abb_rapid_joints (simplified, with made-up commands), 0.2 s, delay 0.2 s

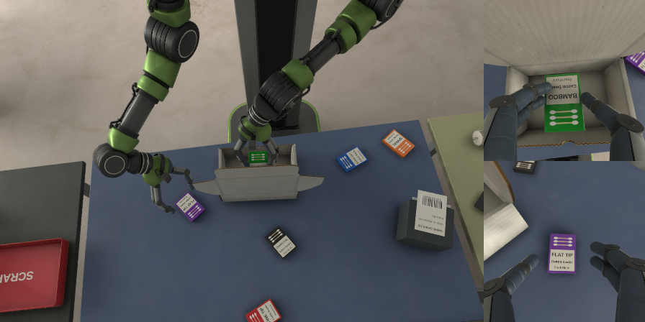R joints 36 7 67 33 -108 -10, 457 -322 70, 47 39 -79, 74 -66 11, 74, tips 0 -46 145, 12 45 147, -12 45 147. L joints -50 -10 95 14 -43 112, 388 -88 120, 53 1 -85, -15 -98 -10, 45, tips 0 32 145, 12 -26 146, -12 -34 147. Torso joints 816. Base. Camera 740 -77 1016, -38 -6 -92, 4 100 -8
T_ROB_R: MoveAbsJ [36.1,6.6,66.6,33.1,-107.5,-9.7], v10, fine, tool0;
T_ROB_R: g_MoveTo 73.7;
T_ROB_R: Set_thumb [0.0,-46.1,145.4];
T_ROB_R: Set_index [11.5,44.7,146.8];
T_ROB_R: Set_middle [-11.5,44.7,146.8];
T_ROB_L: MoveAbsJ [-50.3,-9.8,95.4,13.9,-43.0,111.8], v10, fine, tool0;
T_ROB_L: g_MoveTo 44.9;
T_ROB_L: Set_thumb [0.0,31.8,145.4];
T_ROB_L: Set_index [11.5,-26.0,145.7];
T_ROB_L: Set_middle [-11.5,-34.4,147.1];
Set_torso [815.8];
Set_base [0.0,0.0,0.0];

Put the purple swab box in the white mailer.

T_ROB_R: MoveAbsJ [35.6,7.1,65.9,33.0,-107.3,-10.3], v20, fine, tool0;
T_ROB_R: g_MoveTo 73.9;
T_ROB_R: Set_thumb [0.0,-46.4,145.4];
T_ROB_R: Set_index [11.5,45.0,146.8];
T_ROB_R: Set_middle [-11.5,45.0,146.8];
T_ROB_L: MoveAbsJ [-50.2,-9.7,95.4,14.2,-43.0,111.6], v10, fine, tool0;
T_ROB_L: g_MoveTo 29.9;
T_ROB_L: Set_thumb [0.0,25.7,144.5];
T_ROB_L: Set_index [11.5,-26.7,145.9];
T_ROB_L: Set_middle [-11.5,-23.7,145.6];
Set_base [0.1,-0.1,0.0];
